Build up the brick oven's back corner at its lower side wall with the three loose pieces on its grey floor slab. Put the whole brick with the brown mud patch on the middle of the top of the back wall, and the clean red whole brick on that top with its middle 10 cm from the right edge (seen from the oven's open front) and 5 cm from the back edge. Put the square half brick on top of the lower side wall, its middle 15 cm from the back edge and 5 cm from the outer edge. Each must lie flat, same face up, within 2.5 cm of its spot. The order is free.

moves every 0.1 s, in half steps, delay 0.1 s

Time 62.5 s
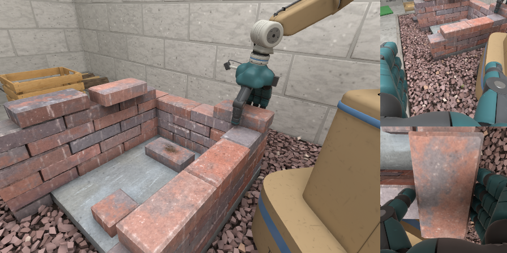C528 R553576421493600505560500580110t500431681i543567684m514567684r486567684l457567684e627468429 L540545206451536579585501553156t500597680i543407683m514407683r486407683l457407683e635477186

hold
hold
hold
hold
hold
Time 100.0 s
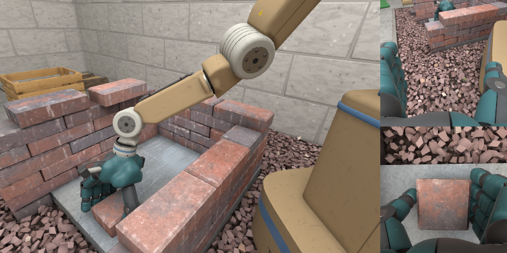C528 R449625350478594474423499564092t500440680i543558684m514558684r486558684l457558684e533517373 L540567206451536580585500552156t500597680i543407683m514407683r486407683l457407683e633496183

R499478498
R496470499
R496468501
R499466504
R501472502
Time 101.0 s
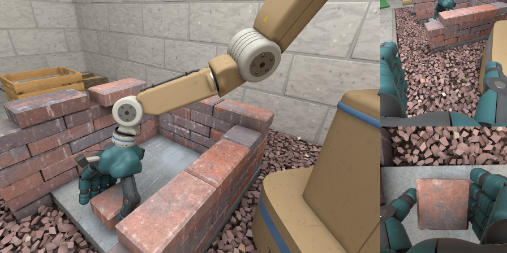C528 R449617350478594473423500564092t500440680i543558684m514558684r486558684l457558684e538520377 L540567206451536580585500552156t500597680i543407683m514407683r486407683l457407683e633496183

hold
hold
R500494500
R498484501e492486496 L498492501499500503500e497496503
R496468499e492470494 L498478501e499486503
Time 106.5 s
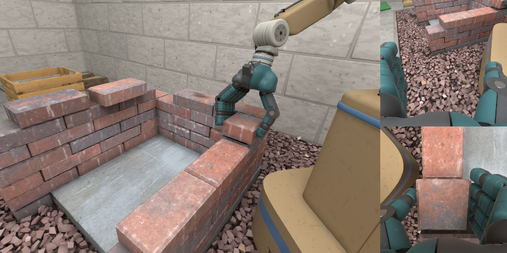C528 R543573389479594473421500561092t500440680i543558684m514558684r486558684l457558684e623471437 L540562206451536579585501552156t500597680i543407683m514407683r486407683l457407683e634492184

R503508503
R503502503
hold
hold
R503500501
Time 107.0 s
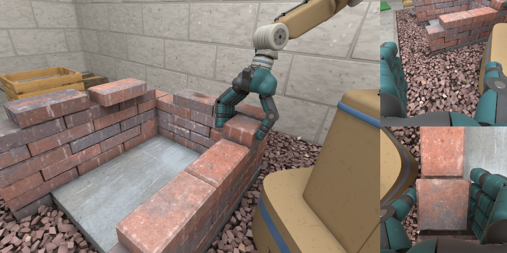C528 R543575390479594474420499561092t500439680i543558684m514558684r486558684l457558684e625474435 L540562206451536579585501552156t500597680i543407683m514407683r486407683l457407683e634492184

hold
hold
R501496502502500499500
hold
hold
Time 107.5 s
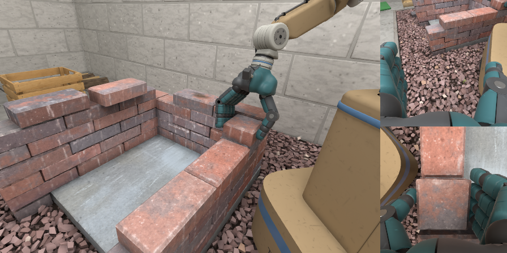C528 R543575390479595475420499561092t500440680i543558684m514558684r486558684l457558684e625474435 L540562206451536579585501552156t500597680i543407683m514407683r486407683l457407683e634492184

hold
R503496501502500499500
hold
hold
R500496500
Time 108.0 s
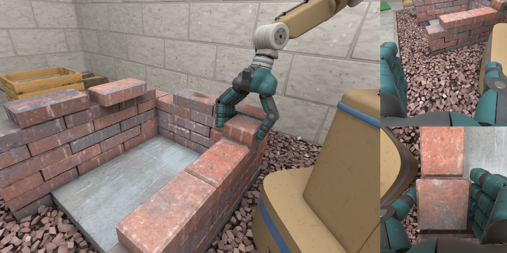C528 R544575390480595475420499561092t500440680i543558684m514558684r486558684l457558684e625474435 L540562206451536579585501552156t500597680i543407683m514407683r486407683l457407683e634492184

Rt500522499m500490499r500490499l500490499
R500502500498500501500t500510500i500495500m500495500r500495500l500495500
Rt500499500i500501500m500501500r500501500l500501500
hold
R502502499502500499500t500499500i500502500m500502500r500502500l500502500
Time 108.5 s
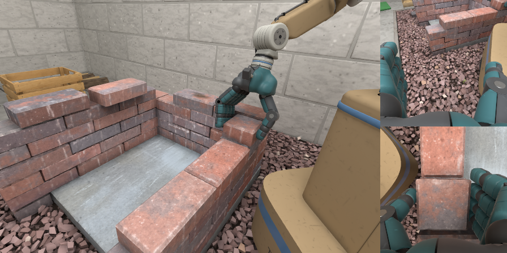C528 R543575390479594474420499561095t500438680i543558684m514558684r486558684l457558684e624473435 L540562206451536579585501552156t500597680i543407683m514407683r486407683l457407683e634492184

Rt500498500i500502500m500502500r500502500l500502500
Rt500497500i500503500m500503500r500503500l500503500
Rt500492500i500506500m500508500r500508500l500507500
Rr500506500l500506500
Rt500495500m500504500
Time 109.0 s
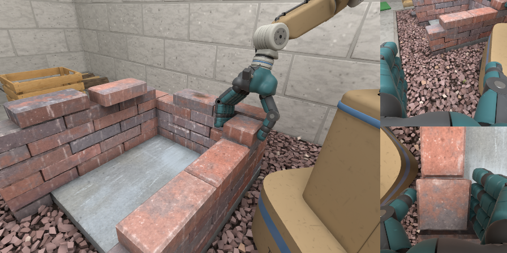C528 R543575390480595475420499561104t500434680i543564684m514564684r486564684l457564684e625474435 L540562206451536579585501552156t500597680i543407683m514407683r486407683l457407683e634492184

hold
hold
hold
hold
R501502502498500501500
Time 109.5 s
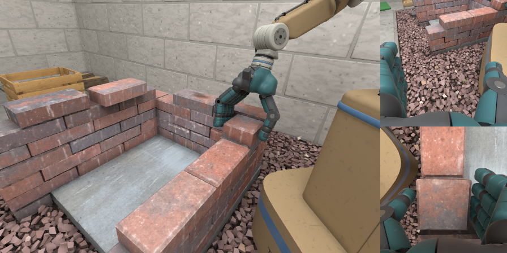C528 R543575390480595475420499561109t500431680i543566684m514566684r486566684l457566684e625474435 L540562206451536579585501552156t500597680i543407683m514407683r486407683l457407683e634492184

R501502502496500501500
hold
hold
hold
hold
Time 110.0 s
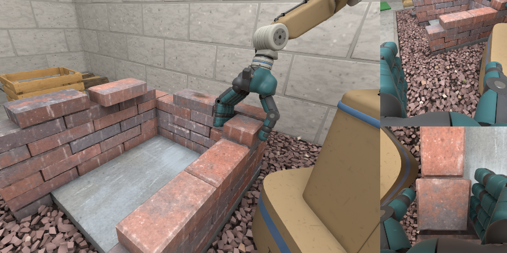C528 R543575390479594473420500561109t500431680i543566684m514566684r486566684l457566684e624473436 L540562206451536579585501552156t500597680i543407683m514407683r486407683l457407683e634492184

hold
R498486494t500494501i500506500m500506500r500506500l500506500
R494468489t500488501i500511500m500511500r500511500l500511500
R486452486498498501500t500486500i500514500m500514500r500514500l500514500
R478442480494498502500
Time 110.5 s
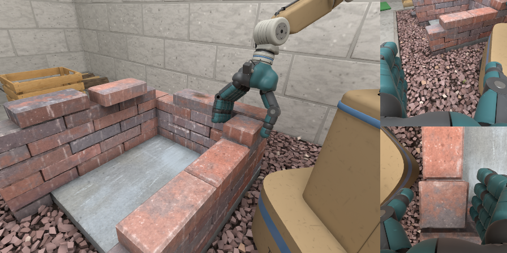C528 R543571389479594473420499561117t500427681i543570684m514570684r486570684l457570684e623470438 L540562206451536579585501552156t500597680i543407683m514407683r486407683l457407683e634492184

R462440471488500508500
R446444466483500512500
R434452464478500516500t500498500
R430460465476500517500
R436468468478500516500
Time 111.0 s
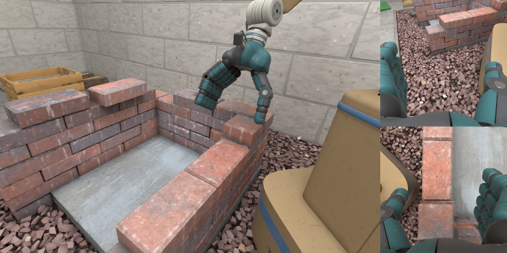C528 R528554380471587460420500560138t500417680i543580684m514580684r486580684l457580684e606456449 L540562206451536579585501552156t500597680i543407683m514407683r486407683l457407683e634492184

R446474473480500516500
R459480481486500514500
R472488487491500510500
R487494492
R495498498497500503500
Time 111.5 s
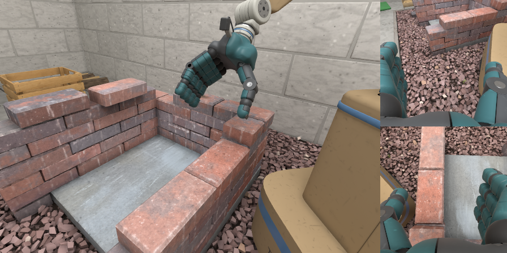C528 R516548374462577449420500560138t500416680i543580684m514580684r486580684l457580684e601458450 L540562206451536579585501552156t500597680i543407683m514407683r486407683l457407683e634492184

hold
hold
R503502501
hold
hold
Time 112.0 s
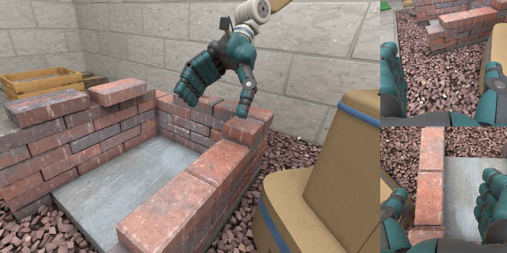C528 R516548374461576448420500560138t500416680i543580684m514580684r486580684l457580684e601459450 L540562206451536579585501552156t500597680i543407683m514407683r486407683l457407683e634492184

hold
hold
hold
hold
hold
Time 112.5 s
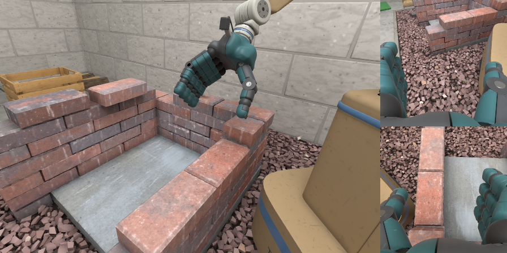C528 R516548374461576448420500560138t500416680i543580684m514580684r486580684l457580684e601459450 L540562206451536579585501552156t500597680i543407683m514407683r486407683l457407683e634492184

hold
hold
hold
hold
hold
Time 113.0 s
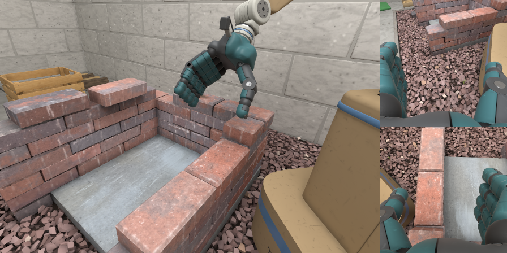C528 R516548374461576448420500560138t500416680i543580684m514580684r486580684l457580684e601459450 L540562206451536579585501552156t500597680i543407683m514407683r486407683l457407683e634492184

hold
hold
hold
hold
hold
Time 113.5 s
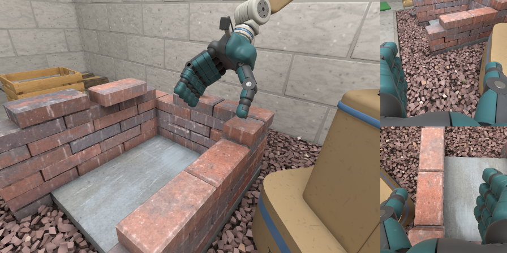C528 R516548374461576448420500560138t500416680i543580684m514580684r486580684l457580684e601459450 L540562206451536579585501552156t500597680i543407683m514407683r486407683l457407683e634492184

hold
hold
hold
hold
hold
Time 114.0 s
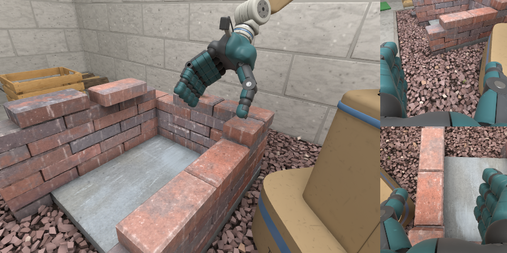C528 R516548374461576448420500560138t500416680i543580684m514580684r486580684l457580684e601459450 L540562206451536579585501552156t500597680i543407683m514407683r486407683l457407683e634492184

done
